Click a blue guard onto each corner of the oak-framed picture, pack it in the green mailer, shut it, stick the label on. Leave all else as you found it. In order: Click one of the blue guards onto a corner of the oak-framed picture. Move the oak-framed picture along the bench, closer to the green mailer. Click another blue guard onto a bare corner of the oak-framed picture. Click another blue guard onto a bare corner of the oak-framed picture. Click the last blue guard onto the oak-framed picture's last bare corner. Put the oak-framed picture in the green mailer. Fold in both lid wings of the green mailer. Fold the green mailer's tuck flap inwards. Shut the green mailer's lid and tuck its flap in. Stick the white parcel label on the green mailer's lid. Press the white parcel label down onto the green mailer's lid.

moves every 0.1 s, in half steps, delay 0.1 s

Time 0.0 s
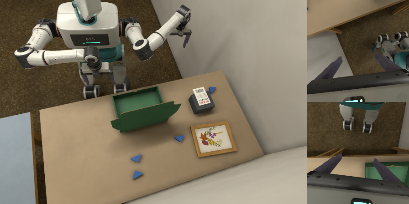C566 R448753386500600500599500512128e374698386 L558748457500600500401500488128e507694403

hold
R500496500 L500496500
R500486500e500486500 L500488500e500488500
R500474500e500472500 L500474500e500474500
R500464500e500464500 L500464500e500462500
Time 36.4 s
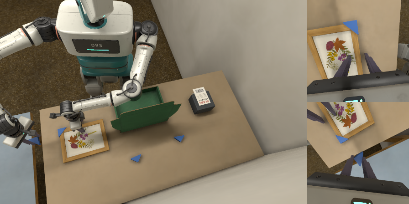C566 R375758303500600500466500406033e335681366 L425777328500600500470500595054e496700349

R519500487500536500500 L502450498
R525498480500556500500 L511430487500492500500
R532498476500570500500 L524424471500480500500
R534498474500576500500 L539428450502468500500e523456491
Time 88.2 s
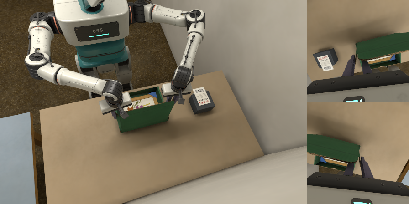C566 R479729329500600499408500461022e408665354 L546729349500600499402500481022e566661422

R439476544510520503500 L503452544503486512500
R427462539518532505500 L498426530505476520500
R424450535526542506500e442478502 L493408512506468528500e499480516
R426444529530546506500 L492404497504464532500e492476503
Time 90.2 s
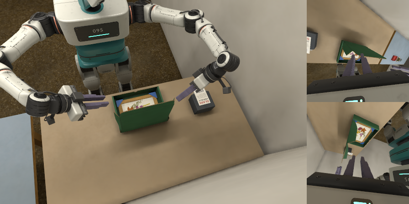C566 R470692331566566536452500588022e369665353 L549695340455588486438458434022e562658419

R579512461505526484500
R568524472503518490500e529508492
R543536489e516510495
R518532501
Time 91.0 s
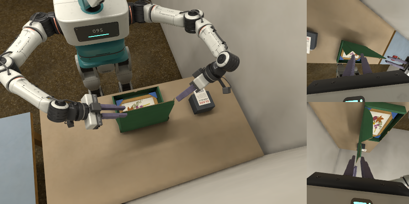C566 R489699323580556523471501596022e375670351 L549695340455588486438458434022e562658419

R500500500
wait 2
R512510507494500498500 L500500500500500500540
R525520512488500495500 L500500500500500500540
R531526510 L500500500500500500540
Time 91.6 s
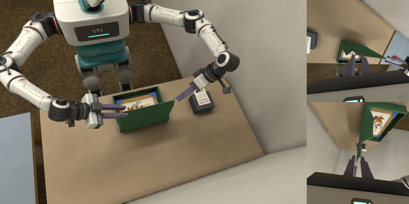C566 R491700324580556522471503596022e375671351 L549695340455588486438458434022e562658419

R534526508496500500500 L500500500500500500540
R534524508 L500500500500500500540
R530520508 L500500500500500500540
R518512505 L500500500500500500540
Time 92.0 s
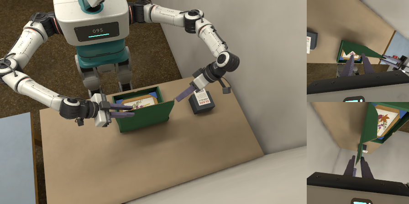C566 R498706326580556520471507595022e378672350 L549695340455588487438458434041e562658419

L500500500500500500540
L500500500500500500537
hold
hold
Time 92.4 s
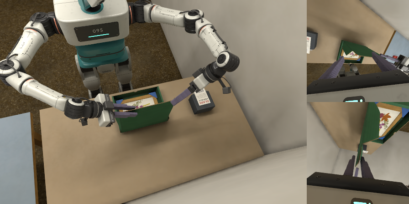C566 R500707327580556520471507596022e380673349 L549695340455588486438458434118e562658419

hold
R500500500500500500478
hold
hold
hold
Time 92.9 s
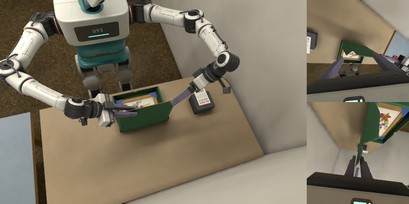C566 R500707327580556520471507596007e380673349 L549695340455588486438458434118e562658419

hold
hold
R500500500492500497500
R498502504476500492500
R498504506459500487500
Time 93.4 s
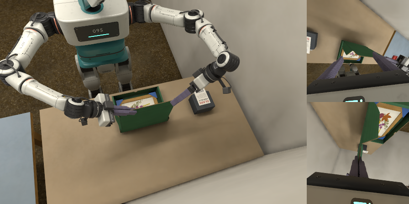C566 R500707327581556519472509595002e379673350 L549695340455588486438458434118e562658419

R497506508445500484500
R498508506437500482500
R498510506435500482500
R498510506443500484500
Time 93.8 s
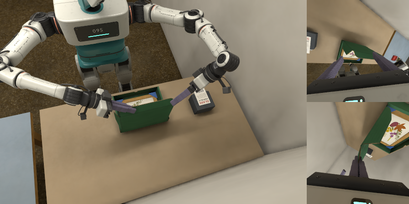C566 R499708328587550498475547585002e369670352 L549695340455588486438458434118e562658419

R501508508461498487500
R503508508472496492500
R502508506474498492500
R496506500474502492500
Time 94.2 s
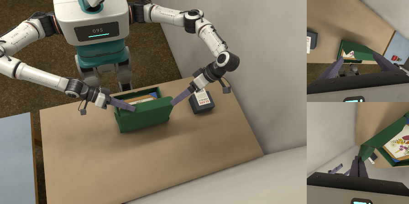C566 R499709331591538485480574565002e370656357 L549695340455588486438458434118e562658419

R496506496469502490500e547456519
R496510496453500485500e532498496
R496512498441500482500e522534475
R500512500435500480500e503570458
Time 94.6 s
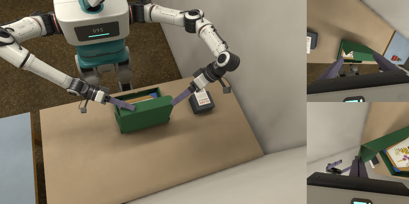C566 R499710331594525476487589543002e381643362 L549695340455588486438458434118e562658419

R500512500435500480500e489598451
R502512498435500480500e485610455
R502512496437500480500e482620463
R500510496437500480500e486624473
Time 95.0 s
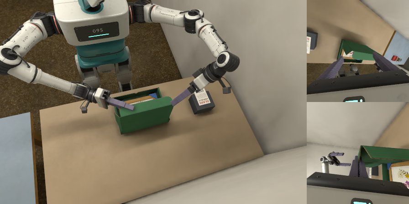C566 R499713331596498470501600496002e380662352 L549695340455588486438458434118e562658419

R500508496441500482500e487606485
R500506496453502485500e492584494
R500504498474502492500e488556499
R500498500506502500500e472526504 Le498494502
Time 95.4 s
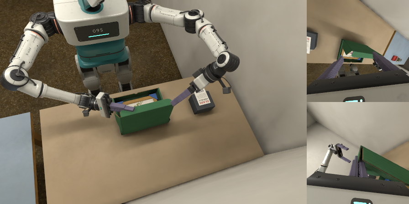C566 R499715331594474477513589456002e378685348 L549695340455588486438458434118e562658419

R500492502531502510500e464494506 Le500494502
R498488502551500515500e463460508
R500486502563500518500e469442510
R502486502565498518500e479432511
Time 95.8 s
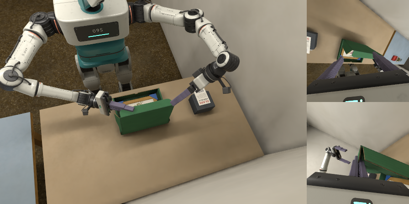C566 R498714331595485472507596475002e371684350 L549695340455588487438458434118e562658419

R500488504557498516500
R500490504543500513500
R500494502530500508500
hold
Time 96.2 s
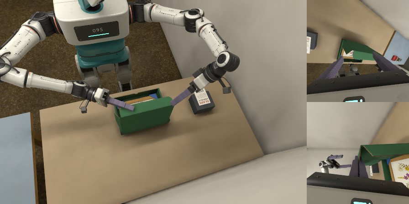C566 R499712331595511471495598518002e367670352 L549695340455588486438458434118e562657419

R500498500502500500500
R500500500
hold
R500500500500500500540
R500500500500500500540
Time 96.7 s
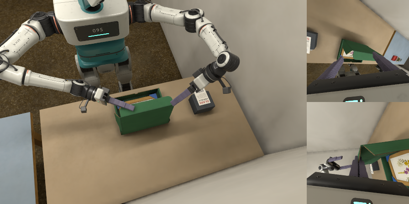C566 R499711331595514472493597524002e367668353 L549695340455588486438458434118e562657419

R500500500498500500540
R500500500498500500540
R500500500500500500540
R500500500500500500540
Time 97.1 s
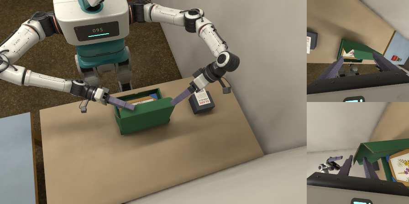C566 R499711331595514472493597523042e367668353 L549695340455588486438458434118e562657419

R500500500500500500540
R500500500500500500540
R500500500500500500537
hold
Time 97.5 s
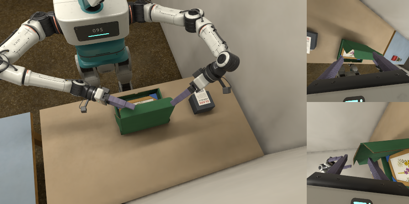C566 R499711331595514472493597523082e367668353 L549695340455588486438458434118e562657419

hold
hold
hold
hold
R494498508 L502504496
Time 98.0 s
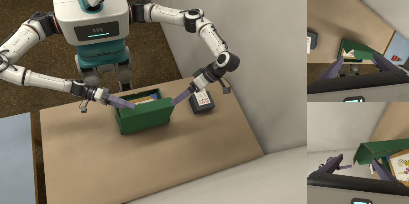C566 R499711331595514472493597523117e367668353 L549695340455588486438458434118e562657419

R482492523 L505516484
R469486538e475472516 L505536478
R459480545502498502500 L503566488
R458484533505496508500 L500588500
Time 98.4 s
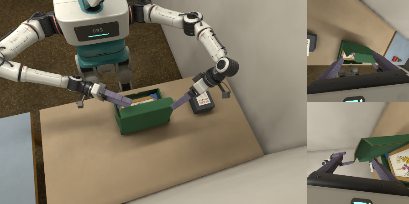C566 R494709337595514472492597524117e364665354 L550701337455588487438458434118e561659416

R460494497509490519500 L498592504e529532524
R464504468510486529500 L496584504e521524517
R465508454512486533500 L496566502
R469510456512486533500 L500542504
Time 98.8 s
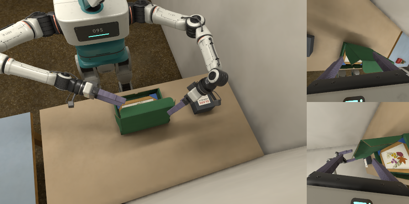C566 R485708335593531480475593529117e354659361 L549720338455588487438458434118e566667420

R472510460512486533500 L500518502
R472510462510486533500 L500504500
R472510462508484535500
R470510462508484535500
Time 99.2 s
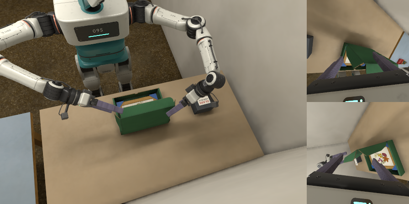C566 R478710326584554494450581532117e355656362 L549724338455588486438458434118e568669421

R470512462508486535500
R468514462506486534500
R467516460506486534500
R468524462504486534500
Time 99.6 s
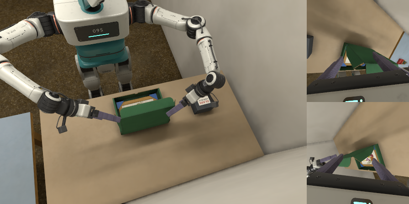C566 R472712318567574506428563528117e365653359 L549724338455588486438458434118e568669421

R478538473502486536500
R501546490502488530500
R543540511501492518500
R569528524499498508500
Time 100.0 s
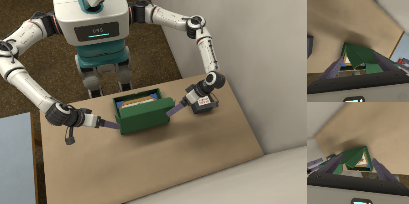C566 R470720313547587514413544522117e381654355 L549724338455588486438458434118e568669421

R565512524
R543504517
R520502507
R506502502
